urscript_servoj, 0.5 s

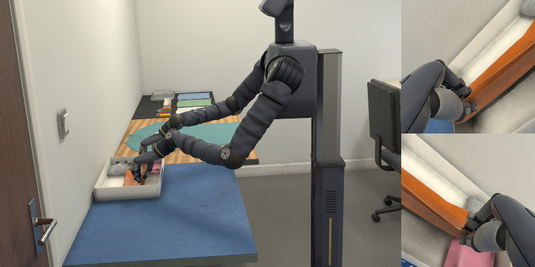R joints 36 32 -51 84 16 -46 42, 647 -177 73, 22 3 -98, 97 14 22, 0, tips 13 37 126, 17 53 126, 4 51 126, -13 47 122, -28 49 110. L joints 33 7 -48 77 -12 -61 48, 638 35 68, 24 8 -97, -97 6 -24, 0, tips 14 -36 125, 19 -51 126, 4 -51 127, -13 -47 122, -28 -49 109. Torso joints 791. Base. Camera 247 1873 748, 7 -96 -26, -100 -6 -6
servoj([0.6322, 0.5611, -0.8979, 1.4658, 0.2812, -0.8049, 0.7326]) # right
rq_move(255) # right
set_thumb([0.013, 0.037, 0.126]) # right
set_index([0.017, 0.053, 0.126]) # right
set_middle([0.004, 0.051, 0.126]) # right
set_ring([-0.013, 0.047, 0.122]) # right
set_little([-0.028, 0.049, 0.110]) # right
servoj([0.5695, 0.1160, -0.8291, 1.3425, -0.2022, -1.0686, 0.8298]) # left
rq_move(255) # left
set_thumb([0.014, -0.036, 0.125]) # left
set_index([0.019, -0.051, 0.126]) # left
set_middle([0.004, -0.051, 0.127]) # left
set_ring([-0.013, -0.047, 0.122]) # left
set_little([-0.028, -0.049, 0.109]) # left
set_torso([0.791])
set_base([0.000, 0.000, 0.0000])

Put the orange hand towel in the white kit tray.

servoj([0.5958, 0.5678, -0.8979, 1.4809, 0.2661, -0.8165, 0.7494]) # right
set_thumb([0.018, 0.065, 0.116]) # right
set_index([0.019, 0.036, 0.121]) # right
set_middle([0.004, 0.044, 0.123]) # right
servoj([0.5373, 0.1220, -0.8521, 1.3437, -0.2282, -1.0591, 0.8497]) # left
set_thumb([0.018, -0.063, 0.115]) # left
set_index([0.019, -0.038, 0.121]) # left
set_middle([0.005, -0.043, 0.123]) # left
set_little([-0.027, -0.049, 0.109]) # left
